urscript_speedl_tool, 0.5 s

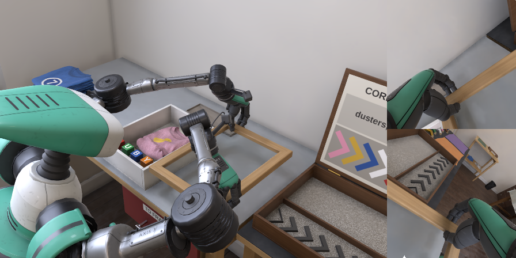R 89 748 786, -4 100 5, 70 6 -71, 22, tips 15 30 125, 24 67 125, 7 67 125, -10 43 56, -22 42 51. L 154 749 1135, -5 100 -5, -70 -7 -71, 22, tips 15 -27 125, 25 -64 125, 6 -64 125, -10 -43 56, -22 -42 51. Base. Camera 873, 1 56 83, 100 -2 0

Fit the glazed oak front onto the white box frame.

speedl(in_tool([-0.006, -0.061, 0.001, 0.02, -0.01, 0.00]), a=5) # right
rq_move(235) # right
set_thumb([0.000, 0.000, 0.000]) # right
set_index([0.000, 0.000, 0.000]) # right
set_middle([0.000, 0.000, 0.000]) # right
set_ring([0.000, 0.000, 0.000]) # right
set_little([0.000, 0.000, 0.000]) # right
speedl(in_tool([-0.060, 0.004, -0.004, -0.01, -0.01, 0.00]), a=5) # left
rq_move(235) # left
set_thumb([0.000, 0.000, 0.000]) # left
set_index([0.000, 0.000, 0.000]) # left
set_middle([0.000, 0.000, 0.000]) # left
set_ring([0.000, 0.000, 0.000]) # left
set_little([0.000, 0.000, 0.000]) # left
set_base([0.000, 0.000, 0.000])
